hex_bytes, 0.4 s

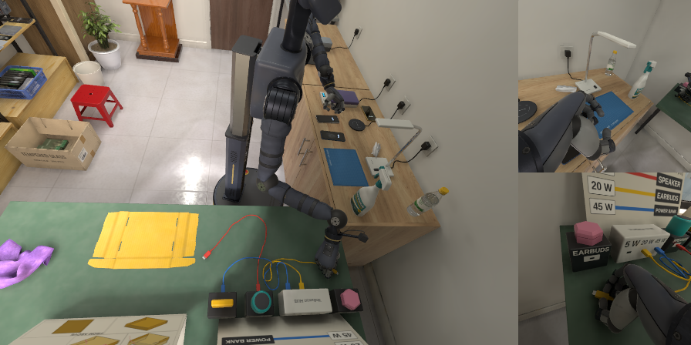R 407 920 208, 36 89 -28, -60 -1 -80, 3, tips 18 32 106, 19 57 108, 7 44 74, -10 40 66, -21 39 60. L 480 757 958, -26 64 -72, -94 0 34, 13, tips 18 -27 106, 17 -67 108, 6 -44 74, -10 -40 66, -21 -39 60. Base. Camera 917, 10 81 58, 99 -13 0

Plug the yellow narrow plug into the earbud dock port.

800800800800800800FFF81F8DD77583273075C8008007D88018017DF8028007D8800800800800800800DD0800800800800800800800800800800800800800800800800800800
